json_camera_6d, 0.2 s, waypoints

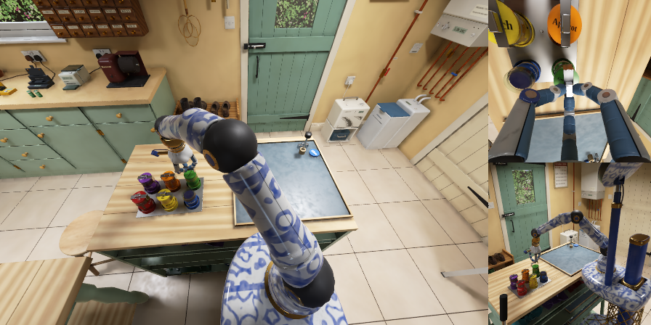R -251 20 751, -5 52 86, 41 -77 49, 11, tips 0 -14 146, 12 6 146, -11 6 146. Base. Head -4 50. Camera 743, 0 -64 -76
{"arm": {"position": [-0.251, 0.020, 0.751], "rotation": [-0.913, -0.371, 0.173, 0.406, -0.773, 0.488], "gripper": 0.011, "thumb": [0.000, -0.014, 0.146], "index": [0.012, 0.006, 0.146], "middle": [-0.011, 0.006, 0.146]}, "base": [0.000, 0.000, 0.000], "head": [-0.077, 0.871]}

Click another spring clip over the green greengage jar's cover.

{"arm": {"position": [-0.247, 0.021, 0.756], "rotation": [-0.911, -0.364, 0.192, 0.409, -0.753, 0.515], "gripper": 0.000, "thumb": [0.000, -0.008, 0.143], "index": [0.005, 0.001, 0.142], "middle": [-0.005, 0.002, 0.142]}, "base": [0.000, 0.000, 0.000], "head": [-0.076, 0.871]}
